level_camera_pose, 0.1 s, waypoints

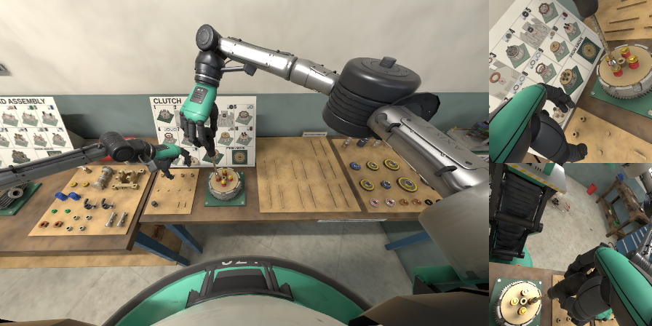R -100 318 344, 1 100 0, -43 1 -90, 24, tips 16 29 123, 21 68 125, 4 69 125, -13 64 122, -28 66 109. L -238 482 355, 1 100 -1, -56 -1 -83, 60, tips 15 -9 124, 23 -84 126, 6 -84 125, -10 -41 66, -21 -39 59. Base. Head -3 51. Camera 595, 0 78 62, 100 0 0
R475579336501600500457501410024t500500500i500500500m500500500r500500500l500500500 L441620339501600499444499417060t500500500i500500500m500500500r500500500l500500500 B500500500 E500500

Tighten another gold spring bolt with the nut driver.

R475580335501600500418501443010t504531487i499480493m500487496r500498500l500498500 L441620339501600498444499417059 E500499
